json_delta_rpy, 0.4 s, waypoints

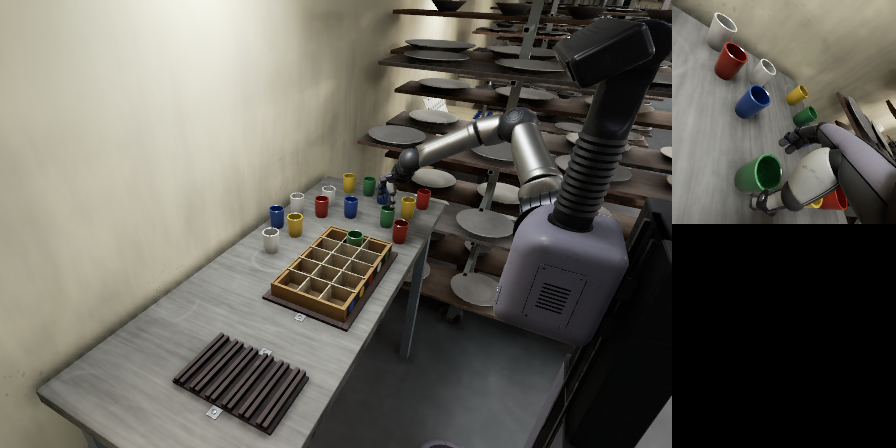R 518 -430 105, 0 1 -100, 71 -70 -1, 63, tips 13 1 105, 20 76 105, 5 77 105, -9 34 55. Base. Camera 145 703 696, 38 -77 -50, -89 -46 4

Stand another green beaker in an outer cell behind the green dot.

{"arm": {"position": {"x": -1.9, "y": -15.1, "z": -9.5}, "rotation": {"roll": -0.2, "pitch": -0.1, "yaw": 0.0}, "thumb": {"thumb_x": 0.1, "thumb_y": -0.4, "thumb_z": -0.1}, "index": {"index_x": -0.1, "index_y": -0.2, "index_z": -0.1}, "middle": {"middle_x": 0.0, "middle_y": 0.2, "middle_z": 0.0}, "ring": {"ring_x": 0.0, "ring_y": -0.1, "ring_z": -0.9}}, "base": {"forward": 0.0, "left": 0.1, "turn_left": 0.0}}
